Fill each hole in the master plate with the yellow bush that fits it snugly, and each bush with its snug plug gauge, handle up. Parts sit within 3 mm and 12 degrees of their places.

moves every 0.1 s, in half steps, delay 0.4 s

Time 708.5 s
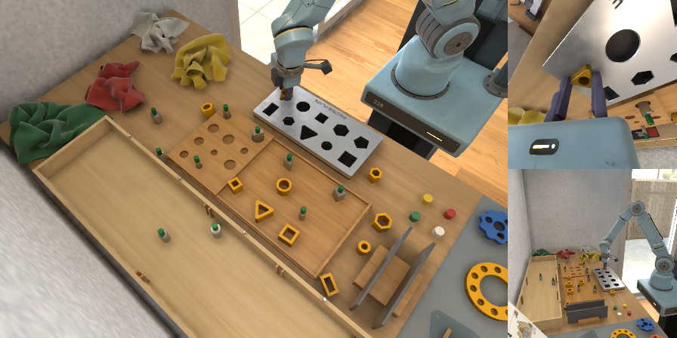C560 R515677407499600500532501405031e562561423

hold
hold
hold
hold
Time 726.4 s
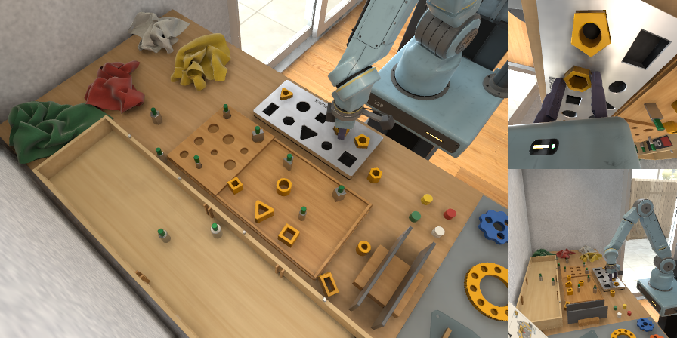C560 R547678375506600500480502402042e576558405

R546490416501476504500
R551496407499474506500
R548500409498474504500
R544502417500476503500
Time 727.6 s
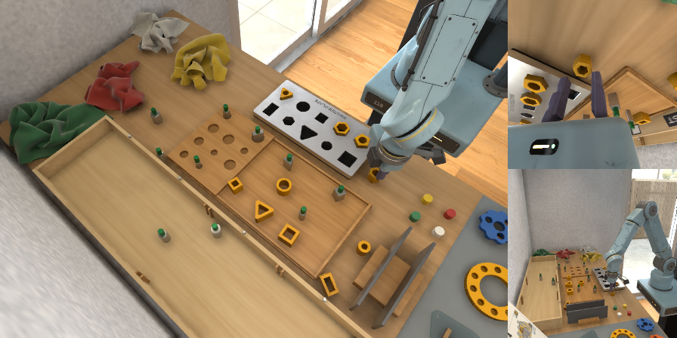C560 R564674344500600500510500401034e586560391

R504516499498500501500
R503520500
R501520502
R498516501
R498512501500500500466
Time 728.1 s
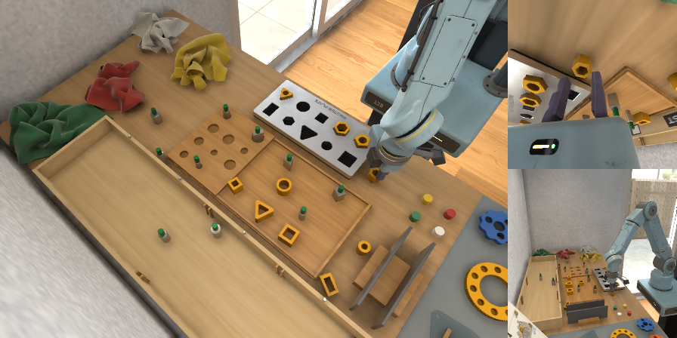C560 R564674344500600500510500401034e586561390

hold
hold
R501500502
hold
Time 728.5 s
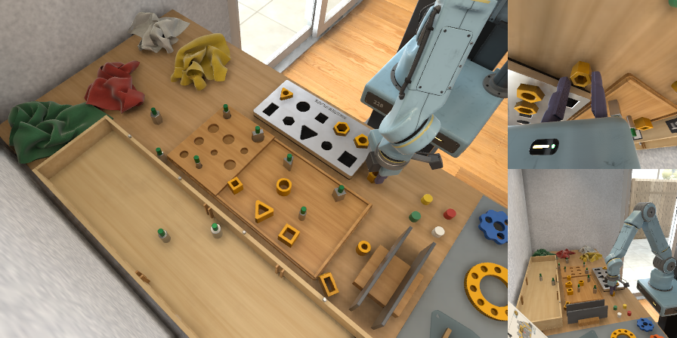C560 R564679344500600499510499401034e585562388

R500494500
R500488500
R500482500
R500478500
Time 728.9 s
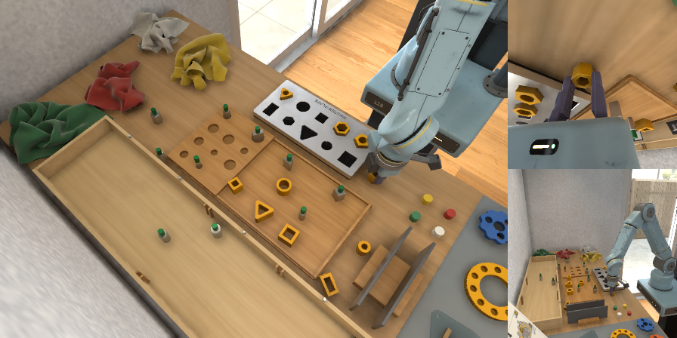C560 R564679344500600499510499401026e584562388

R500484500
hold
hold
hold
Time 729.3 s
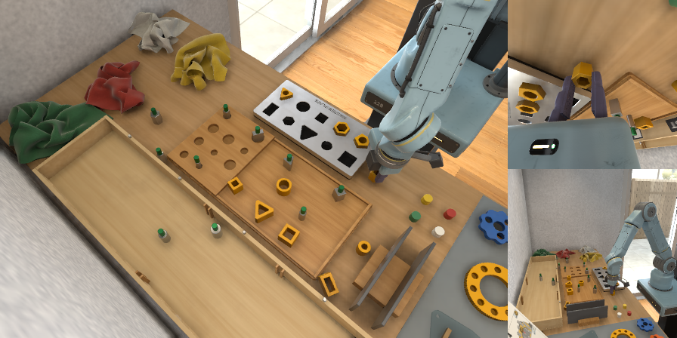C560 R564677344500600499510499401026e585561389

R491488507
R478476517500502500500
R453476537500508500500
R429484555500512500500e474492541
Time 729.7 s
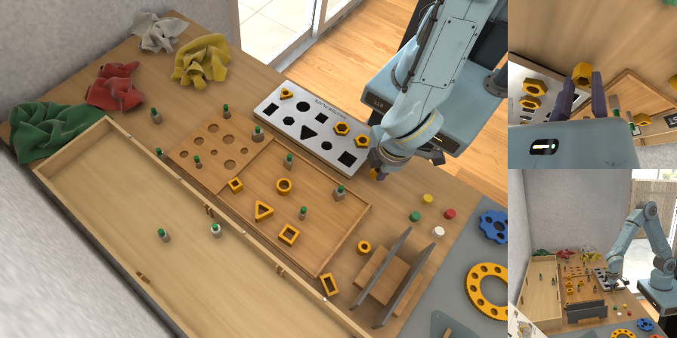C560 R564675344500600499510499401026e586560390

R418492567502514499500e465496540
R416496568502516499500
R413498568500516500500
R413498571500516500500
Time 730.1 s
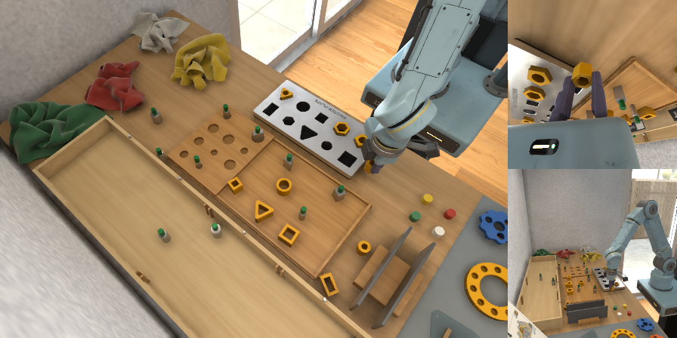C560 R559671348500600499508499400026e585559395

R413498571502516499500
R416498568503516500500
R416500565501514502500
R426502558500512500500
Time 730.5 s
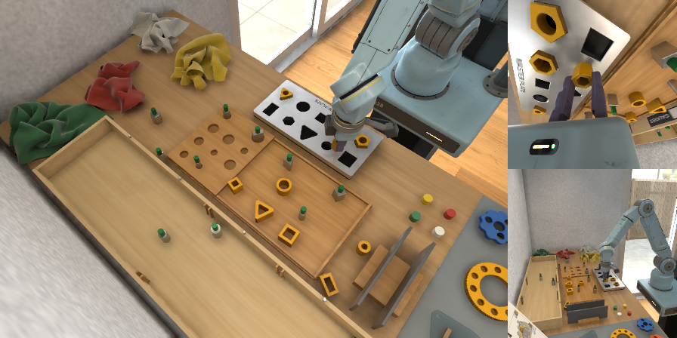C560 R540670363500600500496500400026e577558403

R449510542
R474514523
R492508506
R497504500500502500500
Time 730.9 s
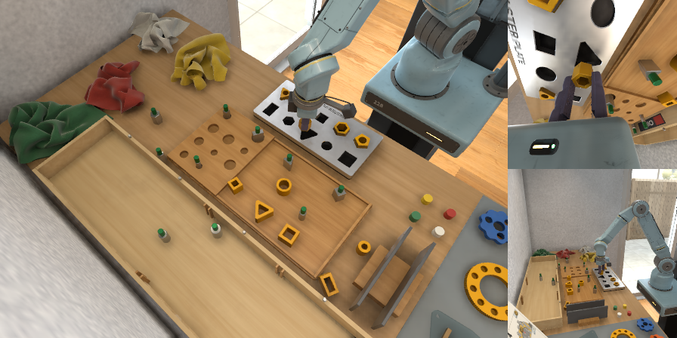C560 R521670378501600500485500401026e569560408

hold
R500500500
hold
hold
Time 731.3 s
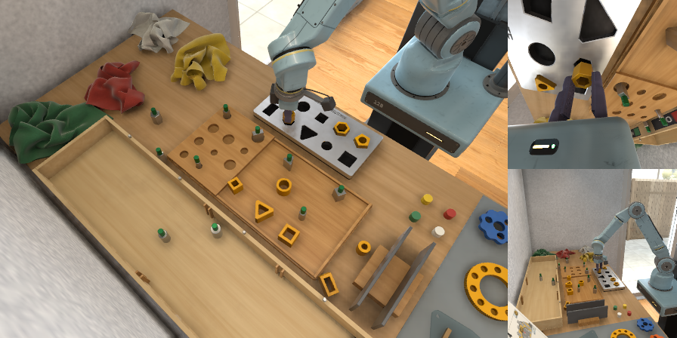C560 R514672385501600501482501402026e564563410

hold
hold
hold
R502500499
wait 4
R501502502500500503500
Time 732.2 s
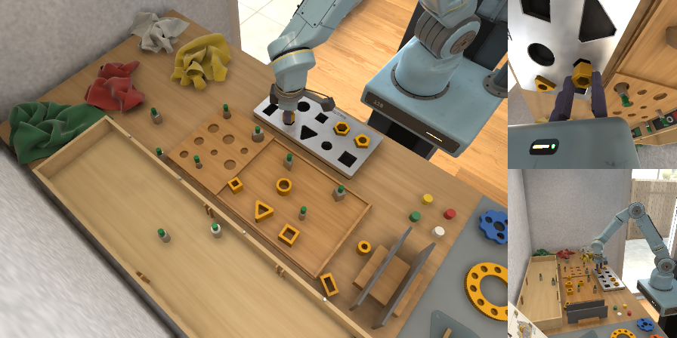C560 R514672384501600500481501402026e564563410

R501504504
R501506504500500503500
R501508502
R502508499
R500508500
R500510500
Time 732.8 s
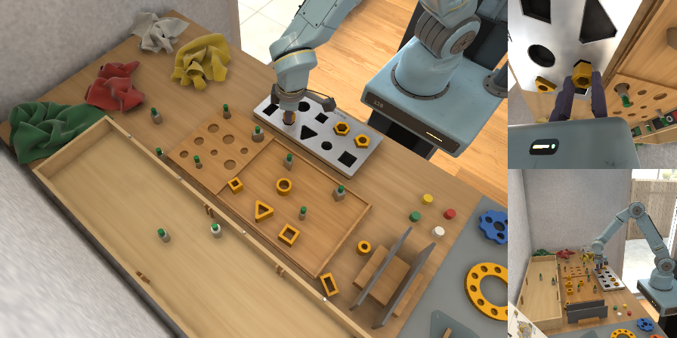C560 R514672385500600500481500402026e565563410

R500514500
R500518500
R500514500
R500510500
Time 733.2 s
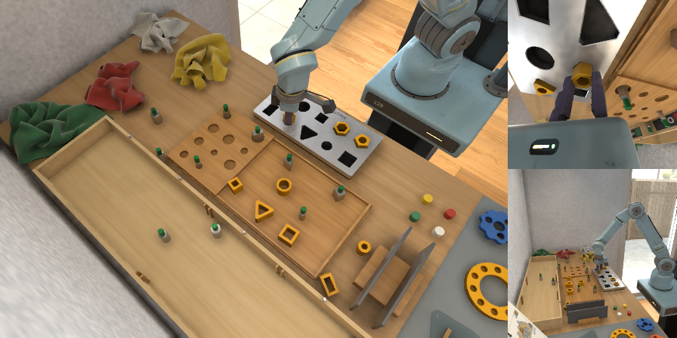C560 R514674385499600500481500402026e564563410

hold
hold
R500502497500500500514
R500502497500500500508
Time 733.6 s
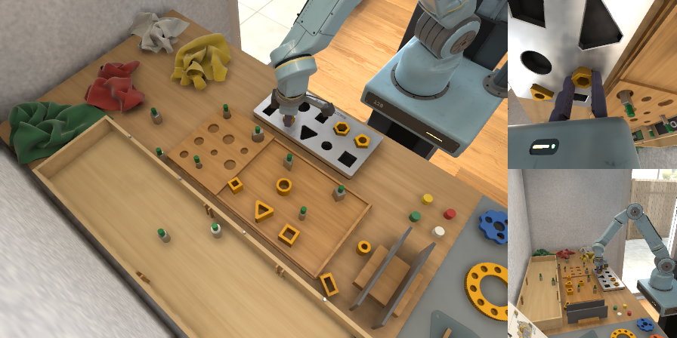C560 R514677385499600500481500402026e562564409

R500500497
hold
hold
hold
